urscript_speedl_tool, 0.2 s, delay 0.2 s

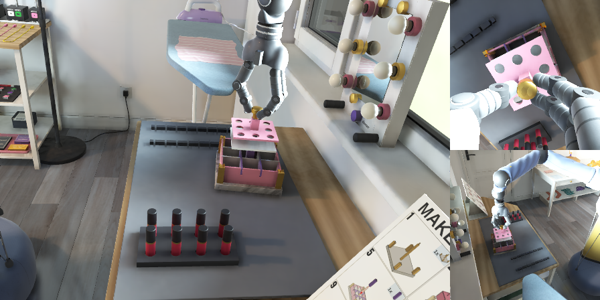R 120 364 867, 0 100 0, 88 0 -47, 18, tips 0 -21 177, 15 20 179, -15 19 177. Base. Camera 1337, 5 50 87, 99 -11 0

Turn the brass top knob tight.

speedl(in_tool([0.000, 0.000, 0.000, 0.00, 0.00, 0.00]), a=5)
rq_move(225)
set_thumb([0.000, -0.080, 0.030])
set_index([0.000, 0.069, 0.021])
set_middle([0.000, 0.052, 0.017])
set_base([0.000, 0.000, 0.00])
